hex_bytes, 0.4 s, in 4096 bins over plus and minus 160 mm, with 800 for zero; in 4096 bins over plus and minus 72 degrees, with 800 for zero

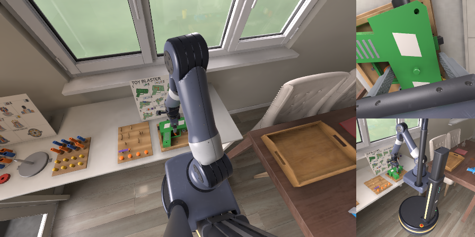R -32 717 397, 0 100 0, -24 0 97, 92. Base. Head -13 58. Camera 1518, 0 85 53, 100 0 0

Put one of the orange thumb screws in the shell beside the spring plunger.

8077FE7A98008008002A4800800800800800
